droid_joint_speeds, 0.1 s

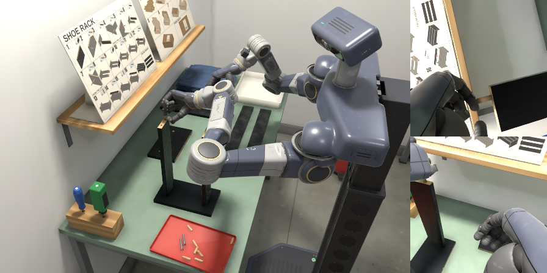R joints 45 69 -42 119 69 -99 64, 443 -118 372, 0 50 -87, 100 -1 -1, 50, tips 15 14 125, 21 79 125, 4 79 126, -12 80 122, -28 82 109. L joints 25 99 -82 104 34 -86 15, 578 90 385, 62 59 -52, -71 70 -5, 7, tips 18 -32 106, 18 -63 107, 7 -44 74, -10 -40 66, -22 -39 60. Torso joints 612. Base. Camera 138 1000 1093, 24 -75 -62, -95 -31 0

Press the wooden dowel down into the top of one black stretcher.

[0.00, 0.00, 0.00, -0.01, 0.00, 0.01, -0.01, 0.48, 0.000, 0.000, 0.000, 0.000, 0.000, 0.000, 0.000, 0.000, 0.000, 0.000, 0.000, 0.000, 0.000, 0.000, 0.000, 0.00, -0.07, -0.07, 0.02, -0.09, 0.01, 0.05, 0.93, 0.000, 0.000, 0.000, 0.000, 0.000, 0.000, 0.000, 0.000, 0.000, 0.000, 0.000, 0.000, 0.000, 0.000, 0.000, -0.001, 0.000, 0.000, 0.00]
